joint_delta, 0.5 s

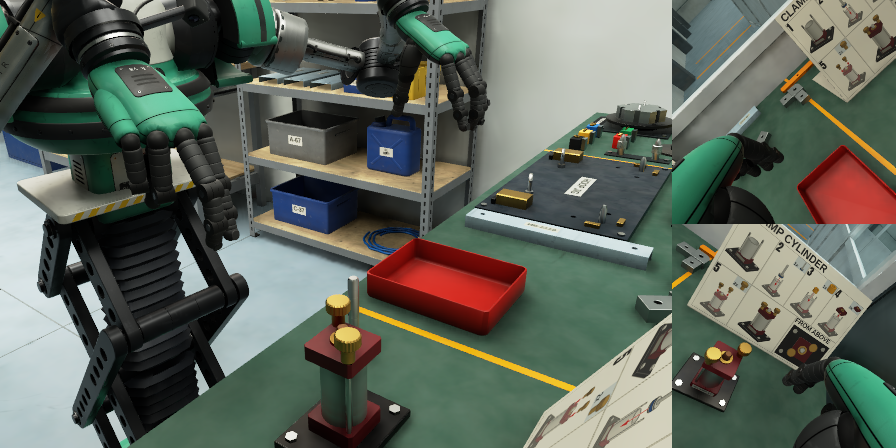R joints 49 31 -26 126 35 -115 42, 453 -152 242, 0 0 -100, 100 0 0, 96, tips 15 -12 123, 24 105 124, 6 106 125, -10 40 66, -21 39 60. L joints 46 62 -19 130 61 -99 44, 430 252 259, 0 0 -100, -100 0 0, 96, tips 15 12 123, 21 -106 124, 4 -106 125, -12 -107 122, -28 -104 102. Torso joints 318. Base. Camera 891 -388 435, -65 64 -40, 71 71 -2

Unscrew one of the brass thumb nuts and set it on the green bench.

R499501501501501500500500t500500500i499500500m500500500r500500500l499500500 L501499499501500499501500 B586563478
